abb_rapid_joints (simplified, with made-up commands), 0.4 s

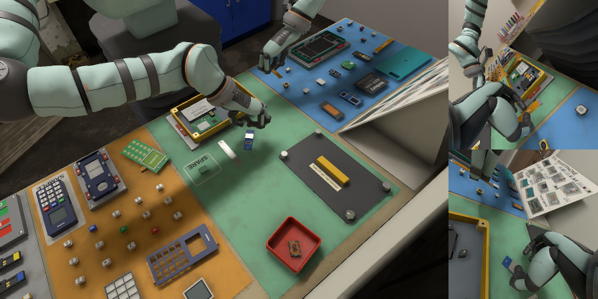R joints 73 40 -82 109 56 -62 71, 448 6 31, 0 0 -100, 72 70 0, 14, tips 14 21 91, 15 58 92, 5 37 62. L joints 70 75 -85 125 108 -40 -27, 356 155 59, 0 0 -100, 0 100 0, 1, tips 14 -27 91, 16 -45 92, 5 -36 58. Torso joints 240. Base. Camera 771 -242 500, -53 28 -80, 57 82 -9
T_ROB_R: MoveAbsJ [72.5,39.9,-81.6,109.0,56.5,-62.3,70.8], v10, fine, tool0;
T_ROB_R: g_MoveTo 14.0;
T_ROB_R: Set_thumb [14.1,20.9,91.0];
T_ROB_R: Set_index [14.5,58.1,91.6];
T_ROB_R: Set_middle [4.8,37.0,62.0];
T_ROB_L: MoveAbsJ [70.3,75.1,-85.3,125.0,107.6,-40.4,-26.5], v10, fine, tool0;
T_ROB_L: g_MoveTo 0.9;
T_ROB_L: Set_thumb [14.2,-27.2,91.0];
T_ROB_L: Set_index [16.1,-45.0,91.5];
T_ROB_L: Set_middle [5.5,-36.4,58.2];
Set_torso [239.8];
Set_base [0.0,0.0,0.0];

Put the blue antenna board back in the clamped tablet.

T_ROB_R: MoveAbsJ [71.3,39.1,-82.1,106.9,55.2,-60.4,69.0], v40, fine, tool0;
T_ROB_R: g_MoveTo 14.7;
T_ROB_R: Set_thumb [13.8,21.1,91.5];
T_ROB_R: Set_index [14.4,58.0,91.8];
T_ROB_R: Set_middle [4.7,37.0,62.1];
T_ROB_L: g_MoveTo 0.0;
T_ROB_L: Set_thumb [14.8,-32.2,88.3];
T_ROB_L: Set_index [16.7,-41.2,89.5];
